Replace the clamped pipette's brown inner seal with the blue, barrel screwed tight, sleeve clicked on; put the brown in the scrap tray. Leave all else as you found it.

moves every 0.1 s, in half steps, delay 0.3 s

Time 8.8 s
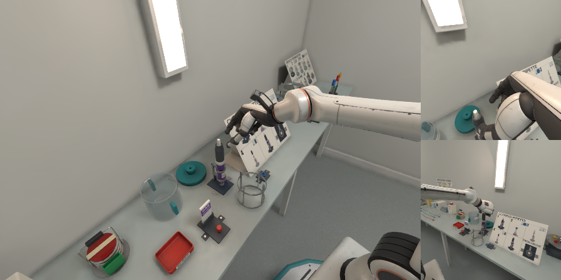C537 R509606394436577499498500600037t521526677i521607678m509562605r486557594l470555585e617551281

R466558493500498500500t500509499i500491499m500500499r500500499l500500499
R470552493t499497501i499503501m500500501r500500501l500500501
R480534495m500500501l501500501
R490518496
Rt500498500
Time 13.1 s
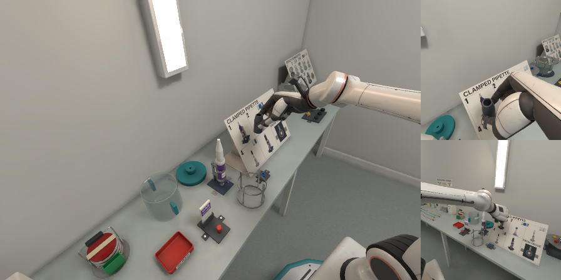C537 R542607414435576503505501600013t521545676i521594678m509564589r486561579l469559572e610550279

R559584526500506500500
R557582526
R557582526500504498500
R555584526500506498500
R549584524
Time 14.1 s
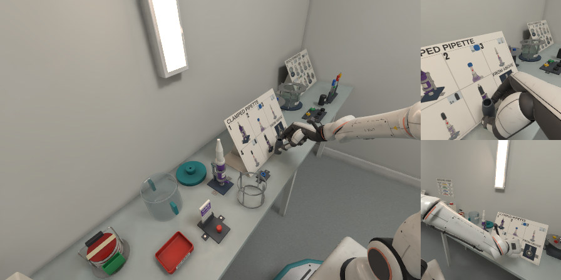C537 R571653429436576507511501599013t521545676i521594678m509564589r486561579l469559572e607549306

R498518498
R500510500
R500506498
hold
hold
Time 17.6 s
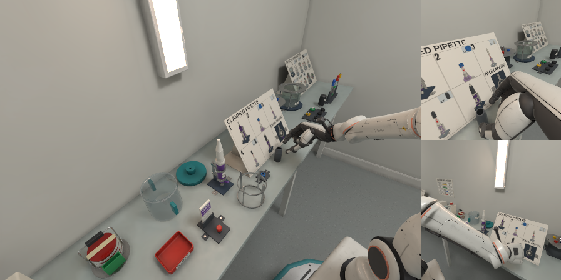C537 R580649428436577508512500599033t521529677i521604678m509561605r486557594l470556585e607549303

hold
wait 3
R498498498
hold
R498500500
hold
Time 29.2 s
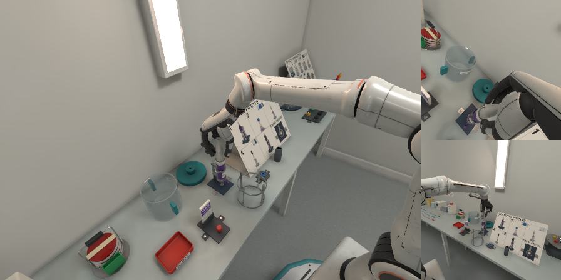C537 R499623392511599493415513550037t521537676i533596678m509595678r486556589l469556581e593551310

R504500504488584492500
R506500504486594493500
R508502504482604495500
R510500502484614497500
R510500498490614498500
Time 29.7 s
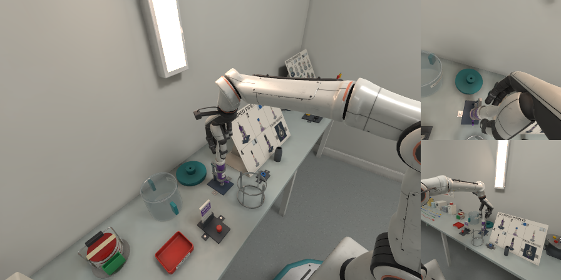C537 R498623392508597478460523589036t521537676i533595678m508595678r486557593l470556584e588552312

R508500494496614498500
R508502492498616498500
R508502490498616496500
R504502488496612498500
R502502488496614498500
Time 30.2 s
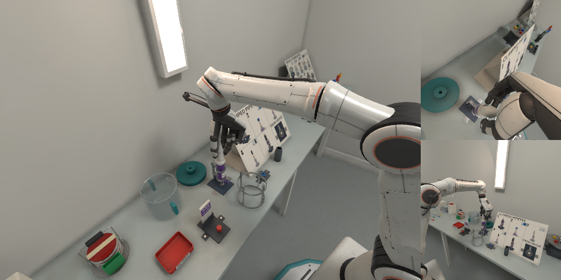C537 R498622393476594474560535572036t521537676i533595678m508595678r486557593l470555584e579556318

R502500490496610498500
R500502492496596498500
R500502492498576500500
R500500494498546500500
R502498496498520502500
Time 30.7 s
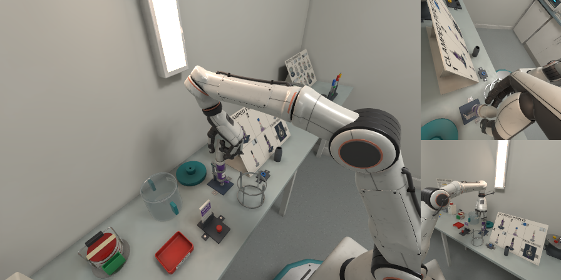C537 R499622392465594505593535490036t521537676i533595678m508595678r486557593l470555584e569562325

hold
hold
Rt500499500
Rt500505500i500495500m500495500
Rt500510500i500490500
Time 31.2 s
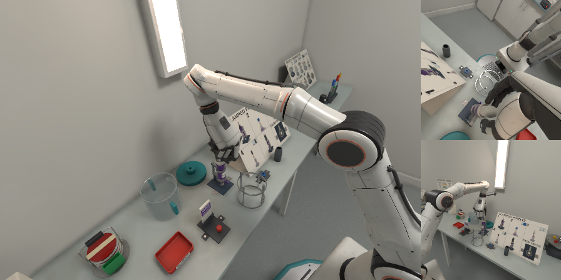C537 R498623392471594520577535447036t521537676i533595678m508595678r486557593l470555584e567565328

Ri500496500m500495500
Rt500499500i500501500m500495500
Rt501510497i499494498m500496498
Rt503528490i498483495m500488494r500501497l500501497
Rt503531489i498483495m500487494r500500496l501501496
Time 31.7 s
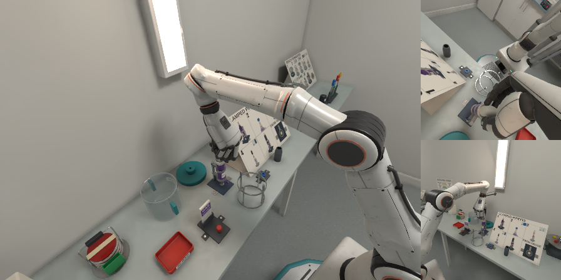C537 R499623392471594519578535447026t521543677i534591678m508589678r486557593l470555584e567564328

Rt503534487i497483494m499485493r500500496
R504496500500484500500t504538485i497481494m499482492r500500496l501501496
R504496502500462500500t505543482i496479493m499480491r500500496
R506496504502438502500t506548478i496477491m500478489r500501496l500501497
R506496506502416502500i496476491r500501496l500501497
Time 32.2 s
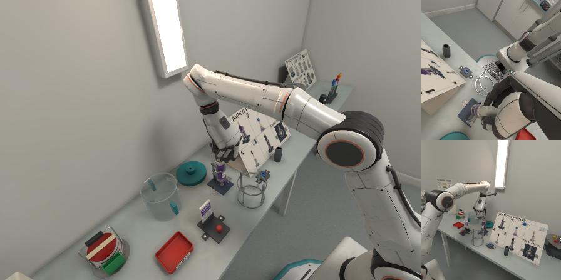C537 R499623392472594518579534448022t522545676i534588677m508588677r486557589l470557580e567565328

R504496508502400502500t505545480i496478492m500479490r500501496l500501497
R502496510502390504500t505543481i496480492m499480490r499501496l500501497
R500496510502386504500t504538485i496482494m499482492l500501497
R498496508502390504500t503531489i497486495m499486494r499501497l500501497
R496496506502390504500t503529489m500487494r500502498
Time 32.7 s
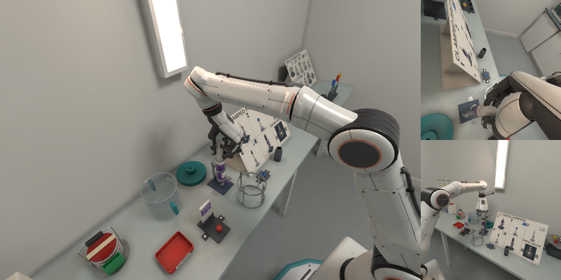C537 R499623392467594493593533514022t522545676i534587678m509588677r486558582l469558575e570562324

R494496504502388504500t503531488i497485495m500486493
R494496502502390506500t503532488i497484495m500485493r500502500
R494496500500398506500t503536486i497482494m500483492
R494496498500400506500t504540484i497480493m500481492l500500501
R492496498498404506500
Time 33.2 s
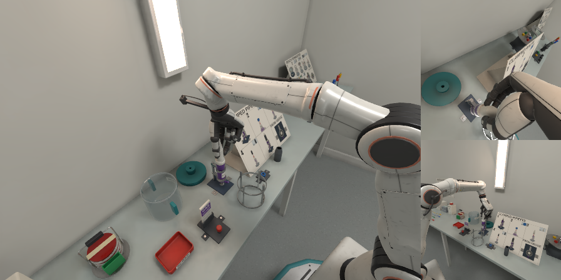C537 R499623393490594467534534588022t522545676i534588678m508588677r486560579l469560572e578556318

R494496496498406504500t504539484
R494496494498412504500t503538484i496481493m499482491
R494496492496414504500t503537485i496483494m499483492
R496496492494416502500t503536486
R498496492496416502500
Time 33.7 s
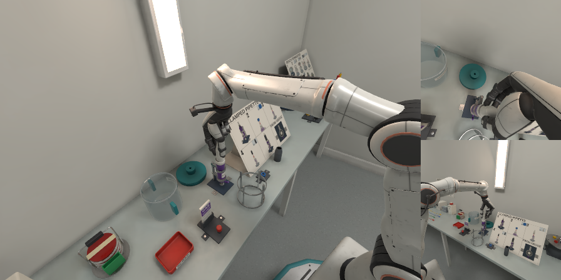C537 R498623393520594473450534579022t522545676i535587678m509588677r486561580l468560572e583555317

R498496492496414502500t503532488i497485495m501485493l501500500
R500496490496414500500t504534487i497484495m501484493
R500496490496414498500t504535486i497483494m500483492
R502496490496412498500
R504496490496412498500
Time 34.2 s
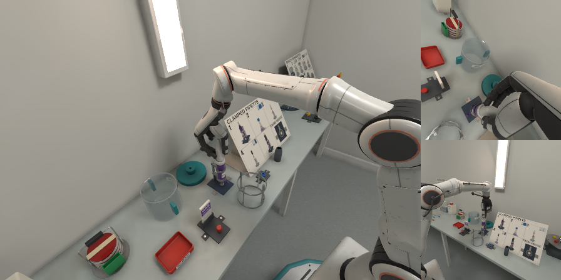C537 R498623393533594496407534517022t521545676i534587677m508588677r486561580l469560572e581556321

R504496490496412496500
R506496492498416496500
R506496492498416496500
R506496492498426496500
R506496494500438494500
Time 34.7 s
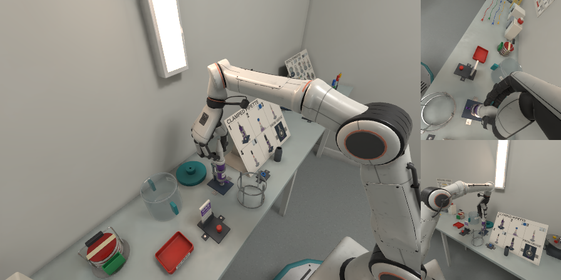C537 R498623392526594522425534443022t521545676i534587677m508588677r486561580l469560572e576560327

R504496496500464494500
R502496496500488496500
hold
hold
R502498498500500500500
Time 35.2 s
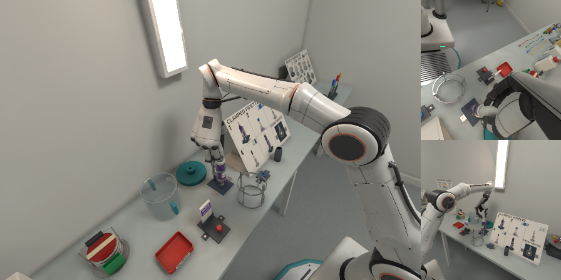C537 R498623392511594531465533412021t521545676i534587677m508588677r486561580l469560572e571564331

hold
hold
hold
R502496498504504496500t502523492i498489496m500489495
R500496496504508494500t500506499i499497499m500497499
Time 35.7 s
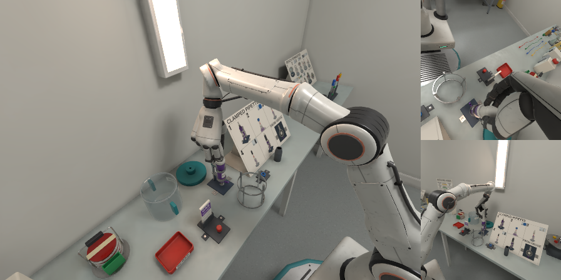C537 R498623392510595530465532412021t521545676i534587677m508588677r486561580l469560572e571565332

R500496498502512496500t500499500i500501500m500501500
R502496498502516498500t500499500i500502500m500502500
R502496500502530498500t500499499i500502500m500503500
R500496500502548498500i500502500m500503500
R500498504502568500500t501496499i500504500m500504500r500499502l500499502
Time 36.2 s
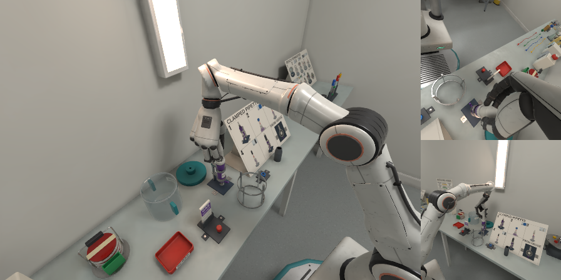C537 R498623392514594530461533414025t521542676i535589678m508588677r486561580l469560572e570565332

R500498506502582500500t501496500i499504500m500504500r500496505l501497507
R500498506502588500500t501497501m501503501r500497509l501498505
R500500506502588502500t500499501i500502501r500499505l501498507
R502498506502586502500t500501501r500500503l501499506
R504498506502586502500r500500503l501498504
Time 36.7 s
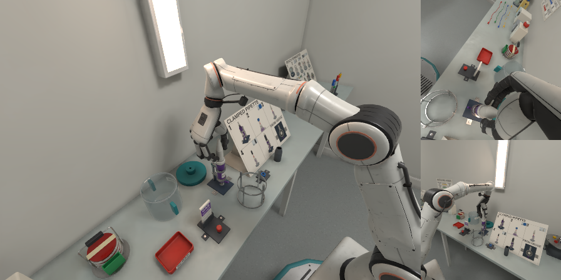C537 R498622392528594520425535443034t522538675i534593677m508593677r486559582l469558575e573562329

R504498508504588500500l500500502
R506498508504588500500r500500503l500500502
R506498506504586500500r500500503
R506500506504586500500r500500503l501500501
R506498504502586500500
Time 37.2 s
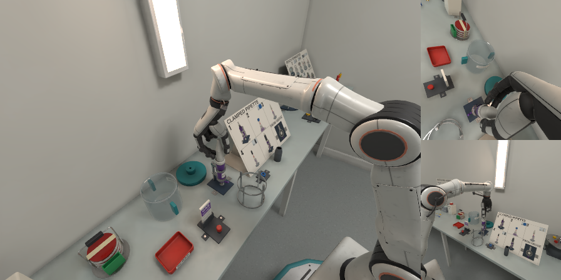C537 R498622392534593490410535524036t522538677i534595678m509595678r486557590l469556583e579558323

R510498504502588500500
R510498504502590498500
R510500502502592498500
R510500500502596498500
R512498498502602498500
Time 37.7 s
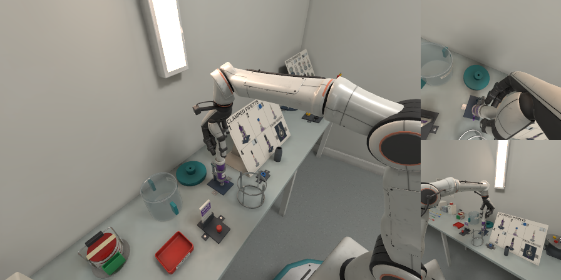C537 R498622393515594469456535583036t522538677i534595678m509595678r486557593l470556585e583555318

R510498498500604496500
R510498498500608496500
R508500496500610496500
R508500494498612496500
R506502492498610498500
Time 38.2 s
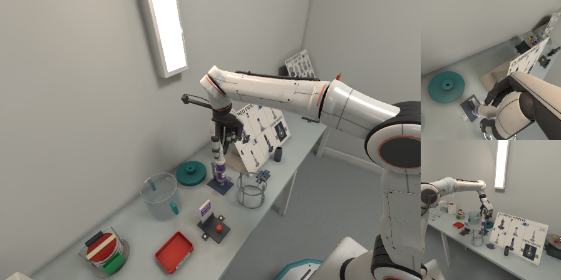C537 R498622392486594468533535587036t522538677i534595678m509595678r486557594l470556585e581555317

R506502492498610498500
R504500490498608498500
R502500492498604498500
R502500494498590498500
R502502494496570500500
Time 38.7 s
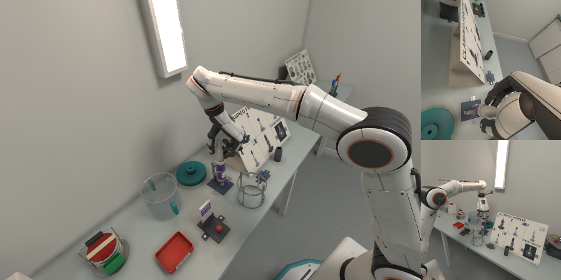C537 R498622392465593499593535505036t522538677i534595678m509595678r486557594l470556585e572560322

R502500496498542500500
R502500500498516500500
hold
R504498500
hold
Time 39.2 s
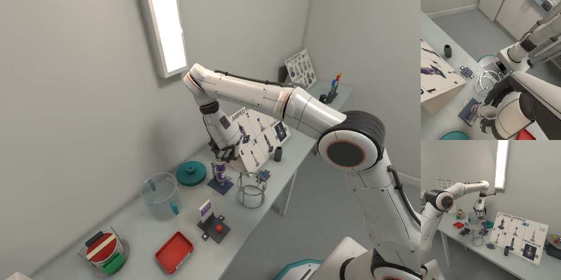C537 R498622392472594520578535448036t522538677i534595678m509595678r486557594l470556585e567565328

hold
Rt500505500i499494500m500495500
Rt500506500m500494500
Rt500506500i500493500m500494500
Rt499505500i500498500m500495500
Rt501513496i499492497m500494497r500500499l500500499
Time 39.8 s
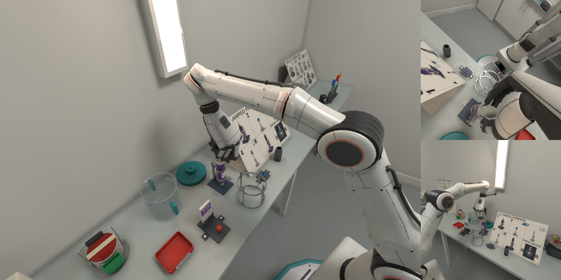C537 R499623392471594519578534447033t522539677i534594679m509594678r486557594l470556585e567565328

Rt503531489i497483494m499486493r500500496l500500496
R502498500502494500500t503534487i497482494m499483492l501500496
R504496502502472500500t502526491i498487496m499487494r500500496l501501496
R504496504500448502500t502528490i498486496m499485494r500500496l501501496
R504496506500424502500t502525491i498488496m500487494r500500496
